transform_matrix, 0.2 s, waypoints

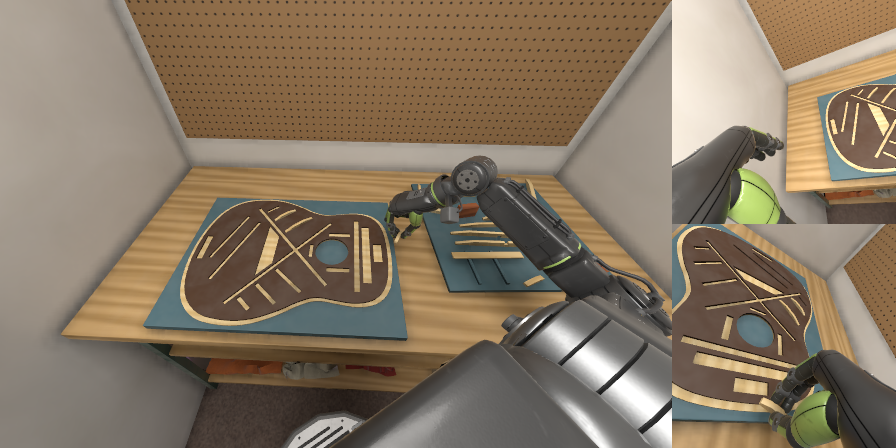R 389 -384 963, -1 0 -100, 83 56 -1, 4, tips 15 36 124, 23 56 125, 6 55 125, -10 42 57, -22 41 52. L 389 283 1287, -4 -16 -99, -99 17 2, 96, tips 15 12 123, 21 -106 124, 4 -106 125, -13 -107 122, -28 -104 102. Base. Head -29 46. Camera 91 -39 1433, 61 -33 -72, -48 -88 0
right matrix: -0.561 0.828 -0.007 0.389 0.828 0.561 -0.004 -0.384 0.000 -0.008 -1.000 0.963; gripper: 0.004; thumb: 0.015 0.036 0.124; index: 0.023 0.056 0.125; middle: 0.006 0.055 0.125; ring: -0.010 0.042 0.057; little: -0.022 0.041 0.052
left matrix: -0.162 -0.986 -0.044 0.389 -0.973 0.167 -0.158 0.283 0.163 0.018 -0.986 1.287; gripper: 0.096; thumb: 0.015 0.012 0.123; index: 0.021 -0.106 0.124; middle: 0.004 -0.106 0.125; ring: -0.013 -0.107 0.122; little: -0.028 -0.104 0.102
base: 0.000 0.000 0.000
head: -0.500 0.798

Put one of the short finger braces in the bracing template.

right matrix: -0.517 0.856 0.004 0.432 0.856 0.517 -0.001 -0.354 -0.003 0.003 -1.000 0.963; gripper: 0.000; thumb: 0.016 0.043 0.122; index: 0.023 0.054 0.124; middle: 0.006 0.051 0.124; ring: -0.011 0.042 0.057; little: -0.021 0.041 0.052
left matrix: -0.162 -0.986 -0.046 0.389 -0.973 0.167 -0.160 0.283 0.166 0.019 -0.986 1.287
head: -0.498 0.797
